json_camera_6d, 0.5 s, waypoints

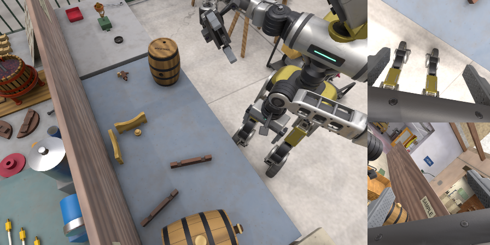R 116 -222 593, 15 73 -67, -51 -52 -68, 110. L 272 28 753, 2 50 86, -74 -58 35, 110. Base. Camera 1708, -1 -50 -86
{"right": {"position": [0.116, -0.222, 0.593], "rotation": [0.848, -0.443, -0.291, -0.508, -0.523, -0.685], "gripper": 0.110}, "left": {"position": [0.272, 0.028, 0.753], "rotation": [-0.673, 0.644, -0.363, -0.740, -0.576, 0.349], "gripper": 0.110}, "base": [0.000, 0.000, 0.000]}

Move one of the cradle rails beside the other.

{"right": {"position": [0.044, -0.177, 0.607], "rotation": [-0.087, -0.576, -0.813, -0.968, -0.143, 0.205], "gripper": 0.110}, "left": {"position": [0.272, 0.028, 0.753], "rotation": [-0.673, 0.644, -0.364, -0.740, -0.576, 0.349], "gripper": 0.110}, "base": [0.000, 0.000, 0.000]}
